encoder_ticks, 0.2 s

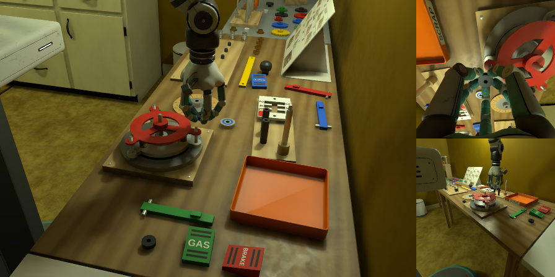R joints -18 38 104 0 38 -105, 565 163 132, 0 0 -100, -53 85 0, 24, tips 0 -21 146, 19 -6 145, 12 16 146, -11 16 146, -18 -6 146. Torso joints 754. Camera 787 -616 613, -21 80 -56, 96 27 2
1846,2478,3228,2050,2485,857,24,0,-21,146,19,-6,145,12,16,146,-11,16,146,-18,-6,146,754

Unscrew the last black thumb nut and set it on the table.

1818,2522,3132,2050,2539,886,9,0,-13,142,10,-4,141,8,6,141,-9,7,142,-8,-2,140,754
